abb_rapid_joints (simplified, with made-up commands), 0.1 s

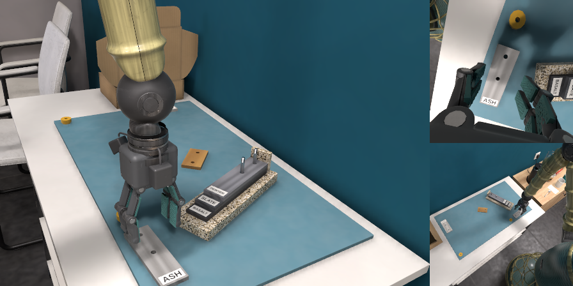R joints 152 13 -30 140 16 -9 70, 414 -443 77, 0 -1 -100, 88 -47 1, 67. Torso joints 599. Base. Camera -57 -766 515, 82 37 -45, 43 -90 5
MoveAbsJ [152.2,13.4,-29.7,140.4,15.9,-9.1,70.2], v10, fine, tool0;
g_MoveTo 66.7;
Set_torso [598.7];
Set_base [0.0,0.0,0.0];

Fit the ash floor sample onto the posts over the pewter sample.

MoveAbsJ [150.7,15.1,-29.2,140.8,17.0,-6.9,71.0], v150, fine, tool0;
Set_base [0.3,0.0,0.0];
